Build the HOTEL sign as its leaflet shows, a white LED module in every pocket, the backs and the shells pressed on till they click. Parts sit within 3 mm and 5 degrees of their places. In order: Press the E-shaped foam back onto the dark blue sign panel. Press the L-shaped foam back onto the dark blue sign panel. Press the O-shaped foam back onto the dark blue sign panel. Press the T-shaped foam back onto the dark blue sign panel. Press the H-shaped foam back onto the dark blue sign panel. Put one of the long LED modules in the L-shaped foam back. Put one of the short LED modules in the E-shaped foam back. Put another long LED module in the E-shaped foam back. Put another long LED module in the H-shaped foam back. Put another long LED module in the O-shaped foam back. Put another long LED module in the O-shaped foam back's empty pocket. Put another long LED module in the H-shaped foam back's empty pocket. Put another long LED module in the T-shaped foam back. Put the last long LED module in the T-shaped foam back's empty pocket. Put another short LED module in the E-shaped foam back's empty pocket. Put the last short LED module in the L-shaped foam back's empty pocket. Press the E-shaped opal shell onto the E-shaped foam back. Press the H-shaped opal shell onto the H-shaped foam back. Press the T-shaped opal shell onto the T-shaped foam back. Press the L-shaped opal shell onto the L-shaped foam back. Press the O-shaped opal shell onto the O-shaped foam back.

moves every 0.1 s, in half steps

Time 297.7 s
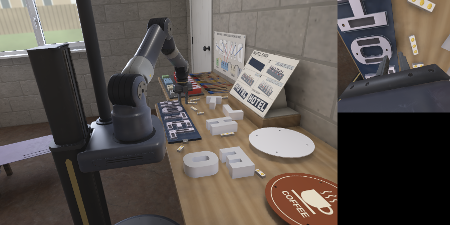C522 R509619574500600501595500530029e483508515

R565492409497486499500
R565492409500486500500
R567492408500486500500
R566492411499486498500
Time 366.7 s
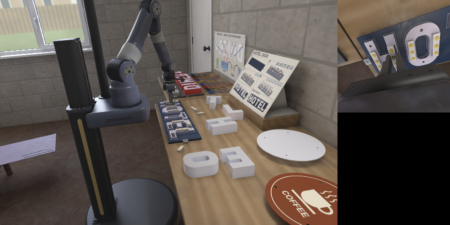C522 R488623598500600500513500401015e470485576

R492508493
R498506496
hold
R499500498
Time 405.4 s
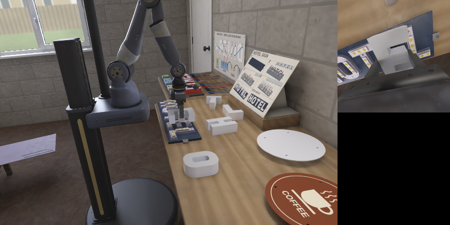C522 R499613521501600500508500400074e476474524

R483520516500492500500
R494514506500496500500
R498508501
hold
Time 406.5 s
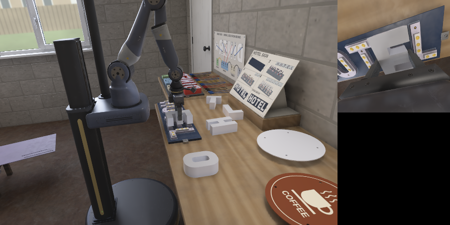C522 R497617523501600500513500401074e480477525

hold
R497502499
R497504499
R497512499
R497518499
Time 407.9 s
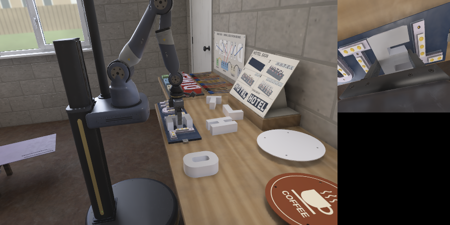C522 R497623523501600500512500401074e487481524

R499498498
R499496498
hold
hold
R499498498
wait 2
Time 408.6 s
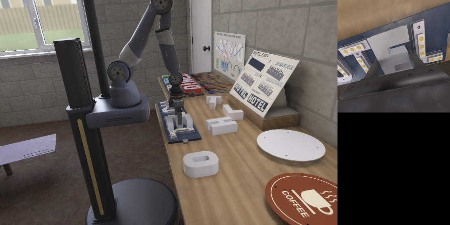C522 R497623523500600500512500401074e487481524

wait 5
R499500498500500500510
R499500498500500500508
hold
hold
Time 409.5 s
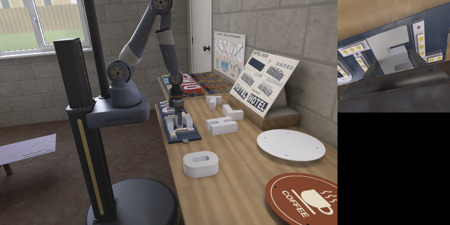C522 R497623523500600500512500401082e487481524

R498494501
R500476500
R502458499
R509444495
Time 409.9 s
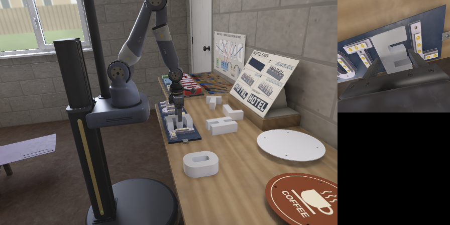C522 R497618523500600500513500401082e482477525

R521442493
R541450487
R561466483500498500519
R584486476
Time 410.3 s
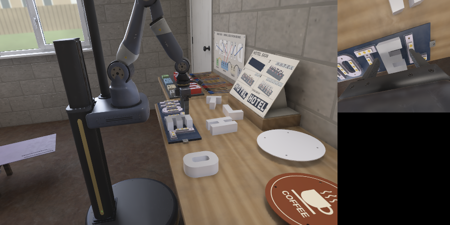C522 R508607520501600500514500401090e473472525

R599504473500496500500
R603518473
R601524474500498500500
R600524472500498500500
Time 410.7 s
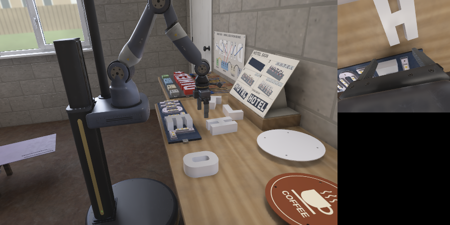C522 R530611514500600500515500401101e485480521

R599522473500496500500
R587518477
R569516481499498498500
R547512486
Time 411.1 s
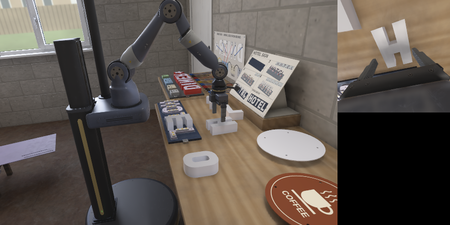C522 R548615510500600500518500402101e496491519

R525508491
R510504497
R502504499
hold
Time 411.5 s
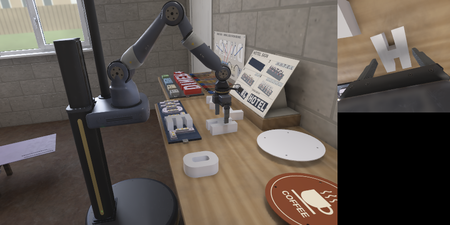C522 R551616509500600500518500402101e498493518

R497498499
hold
hold
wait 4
R497512499502498499500
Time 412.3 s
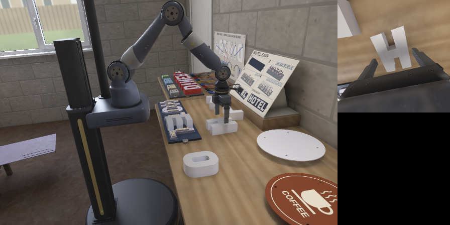C522 R550616509500600500517500402101e498493518

R496524500
R496534500
R498534501
R500528500
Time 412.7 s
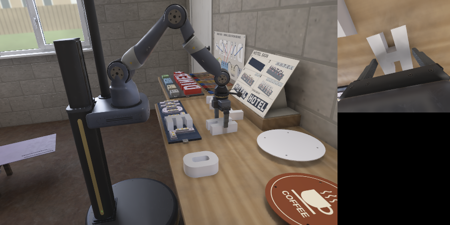C522 R550622509500600501518501402101e501497517

R498518501
R498508501
hold
hold
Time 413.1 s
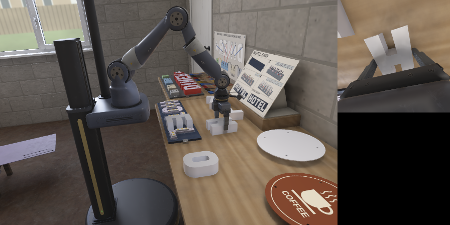C522 R550625509500600501518500402101e503499517

R497498499500500500472
hold
hold
hold
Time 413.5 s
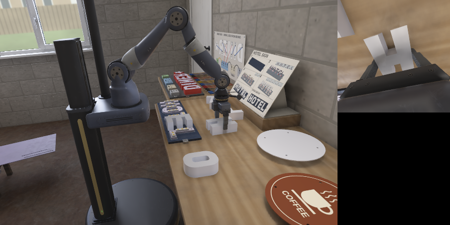C522 R550625509500600501518500402090e503498517

hold
hold
R498490505
R494478514
R486468537500502500500
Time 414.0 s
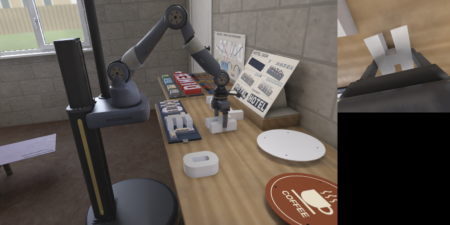C522 R549622511500600500518500402090e502497518

R473466564
R465468584
R459474594
R456482596500502500500
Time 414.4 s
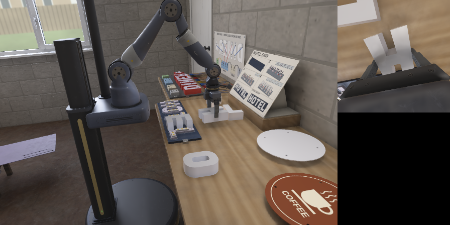C522 R542617530500600500517500401090e496489528

R452486598
R450490594
R446490594501502502500
R445492593
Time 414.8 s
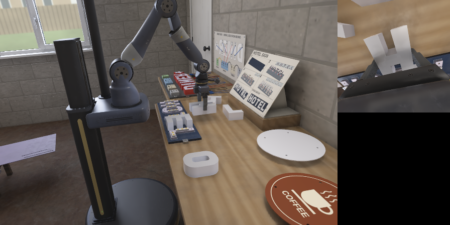C522 R532615548500600500516500401090e490485541

R443492589
R439492589
R438492587502502499500
R437492586
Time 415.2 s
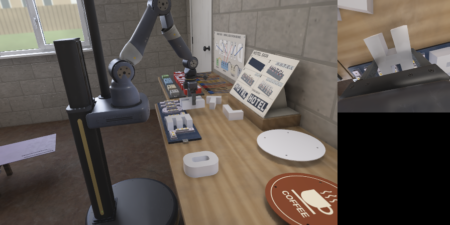C522 R519614568500600500515500401090e483482552

R434492585
R432492581
R428494581501502502500
R428496579
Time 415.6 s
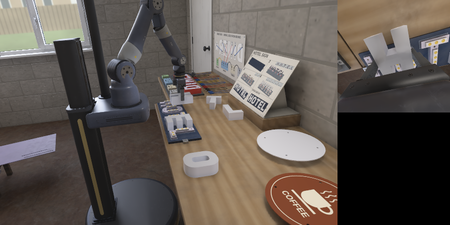C522 R502612588500600500514500401090e474480563

R427500575503502501500
R432504568
R438510558
R454512540
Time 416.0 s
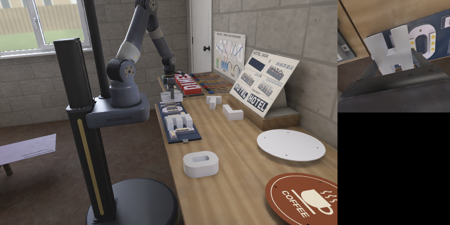C522 R488614602500600500513500401090e466480572

R474512523500502500500
R489510508
R496508502
R499504498
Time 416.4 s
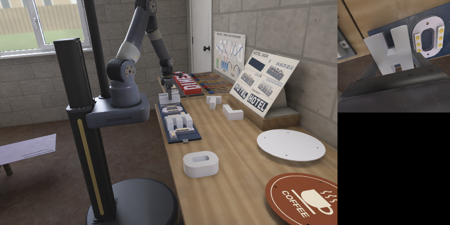C522 R486616604500600500512500401090e465482576

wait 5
R501500497
hold
hold
hold
R499500498500498500500
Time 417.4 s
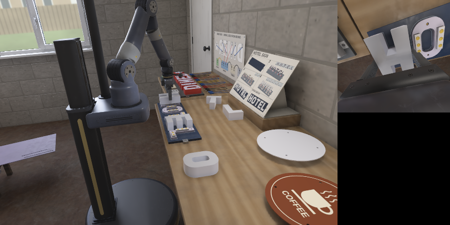C522 R486617604500600500512500401090e465482576

R498502496
R498510496
R498518496
R499520498
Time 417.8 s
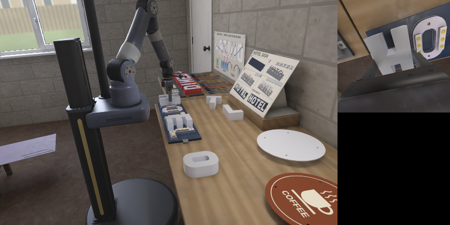C522 R486619604500600500513500401090e466484578

R499518498
R501516497
R501516497
R498516496
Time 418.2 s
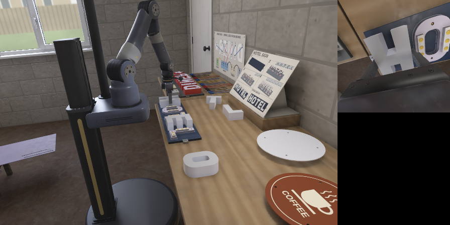C522 R486622604500600501513501401090e468486580

R498522496
R500522496500500500500
R500518496
R500508496
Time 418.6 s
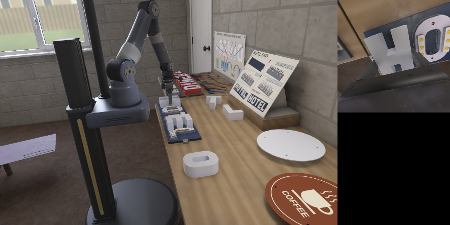C522 R486622604500600501513501401090e468486580

R500498496
R500496496
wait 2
R499498498
hold
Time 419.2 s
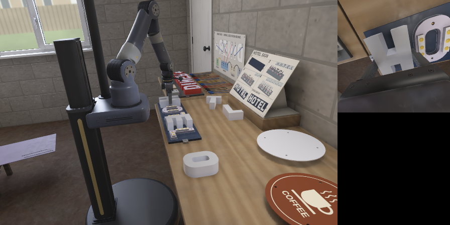C522 R486622604500600501513501401090e468486580

hold
hold
R499498498500500500510
R499498498500500500509
hold
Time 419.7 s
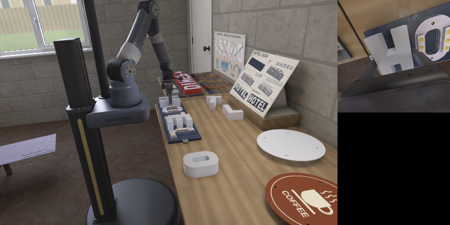C522 R486622604500600501513501401099e468486580

hold
R501492497
R501472497
R503456496
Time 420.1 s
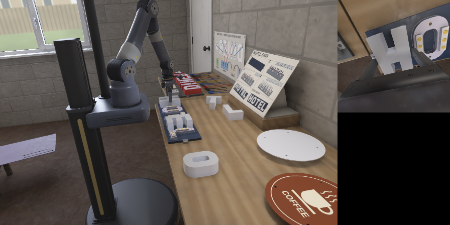C522 R486618604500600501513501401099e467484578

R507454496500496500500
R520462496500490500500
R542474494500482500500
R559486491500472500460
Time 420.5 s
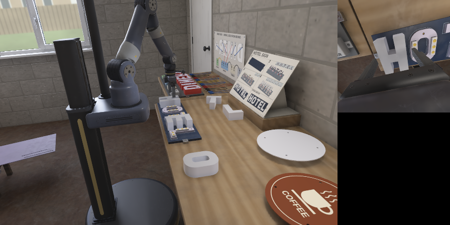C522 R493611603500600501523501403099e466480572

R574496490500466500460
R583502490500462500460
R583506490500462500460
R585504489499462498463
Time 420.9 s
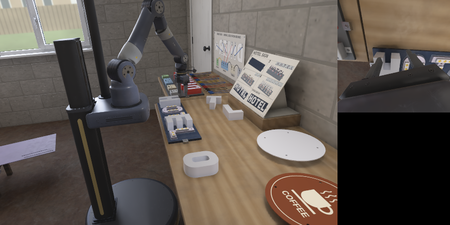C522 R508612602499600501546501411070e474484570

R582502488499462498500
R582502488500460500500
R580502489500462500500
R582500488499462498500
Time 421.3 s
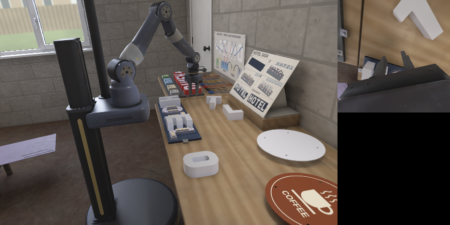C522 R529612600499600500572501431042e484490569

R582500488501462497500
R582502488502462499500
R580504489500462500500
R577506491499464498500
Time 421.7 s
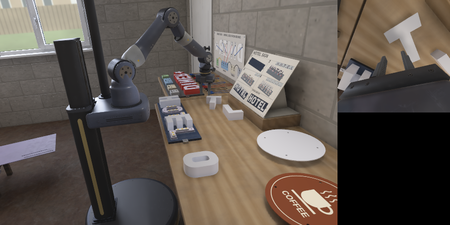C522 R547613598500600500589501455042e493497567

R568508491501468497500
R553508493502474499500
R533508494500484500500
R519506497499492498500
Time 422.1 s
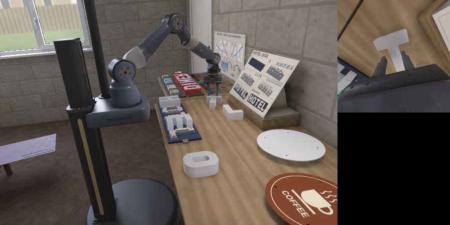C522 R557615597500600500595500470042e499504566

R508504498
hold
hold
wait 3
R496498497
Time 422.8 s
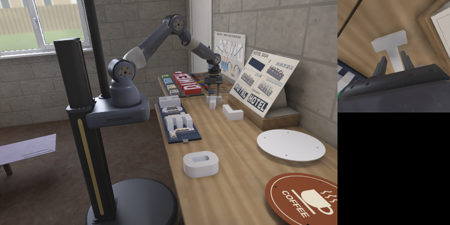C522 R558616597500600500596500470042e499505566

hold
hold
R495510498500498500500
R495522498
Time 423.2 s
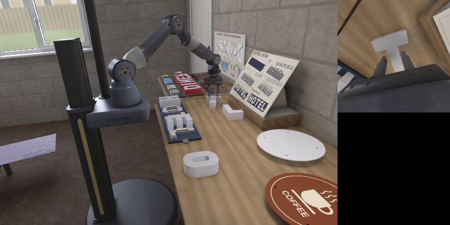C522 R557617597500600500596500471042e500506566

R496532497
R498534496
R498528496
R496518497
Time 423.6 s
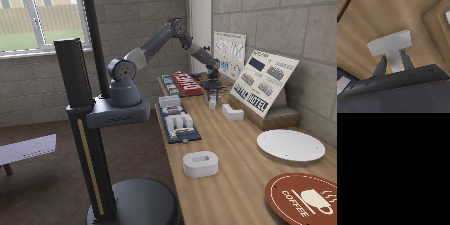C522 R557624596500600500596500471042e502510567

hold
R499500498
R499498498500500500472
hold
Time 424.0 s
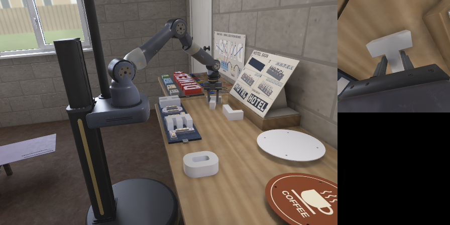C522 R557625596500600500596500471036e502510568

hold
hold
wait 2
R496494497502502499500
R489484492502506499500
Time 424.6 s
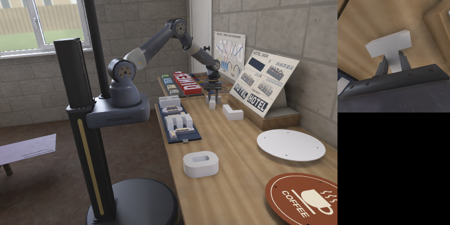C522 R557625596500600500596500471031e502510567

R477474483500512500500
R460470467500520500500
R444470455500530500500
R433472447501536502500
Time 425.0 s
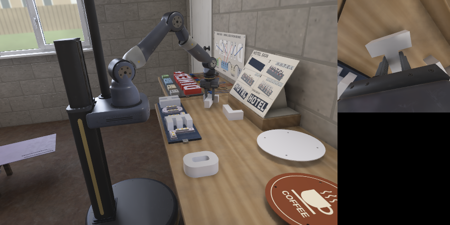C522 R551620591501600500591500460031e497500564

R431478446501536502500
R433482445498536501500
R430484444498538501500
R430486444500538500500
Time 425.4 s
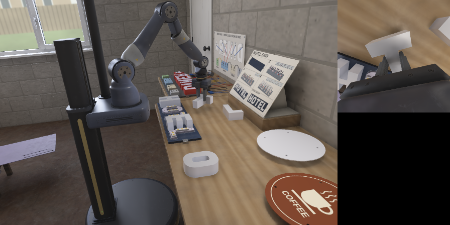C522 R534616579500600500574500433031e490489558

R430488444500536500500
R430490444501536502500
R433490445501538502500
R431492446500538500500
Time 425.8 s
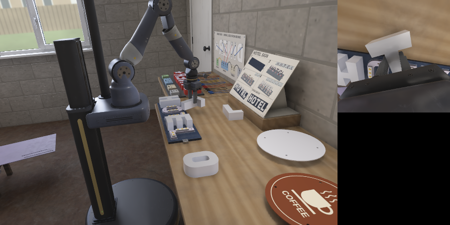C522 R519614567500600501553501415031e483481551

R431494446498536501500
R431496446498536501500
R433498445500536500500
R442504454500532500500
